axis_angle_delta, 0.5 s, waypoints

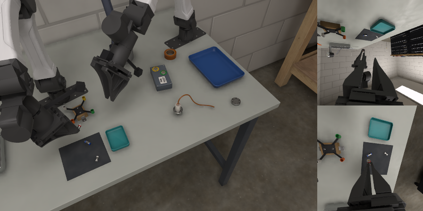R 291 -315 86, 15 21 -97, 97 15 19, 7. L 274 -179 123, 33 -78 -52, 94 27 20, 22. Camera 775 -338 691, -53 35 -78, 58 81 -3

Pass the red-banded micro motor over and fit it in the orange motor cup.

right position: -2.8 1.6 1.4; rotation: 1.00 -0.05 -0.04 18.4; gripper: 0.0
left position: -1.3 -4.3 0.4; rotation: -0.31 -0.54 -0.78 5.9
